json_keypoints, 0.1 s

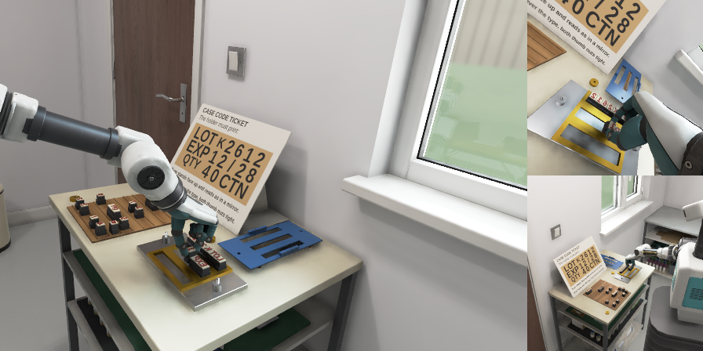R 341 -687 54, 0 0 -100, 94 -34 0, 5, tips 15 32 124, 16 59 125, 7 45 63, -10 43 56, -22 42 50. Base. Camera -184 -1095 458, 85 42 -33, 48 -87 11
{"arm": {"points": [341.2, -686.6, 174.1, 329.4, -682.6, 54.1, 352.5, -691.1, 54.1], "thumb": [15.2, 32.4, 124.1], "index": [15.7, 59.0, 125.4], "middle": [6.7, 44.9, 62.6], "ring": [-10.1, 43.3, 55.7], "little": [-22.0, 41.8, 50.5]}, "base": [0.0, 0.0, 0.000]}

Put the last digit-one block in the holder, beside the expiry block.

{"arm": {"points": [343.1, -689.0, 170.6, 333.4, -685.7, 50.7, 352.2, -692.6, 50.6], "thumb": [16.1, 46.9, 119.3], "index": [17.6, 45.3, 120.5], "middle": [6.7, 44.9, 62.5], "ring": [-10.2, 43.5, 55.6], "little": [-21.5, 41.4, 50.9]}}
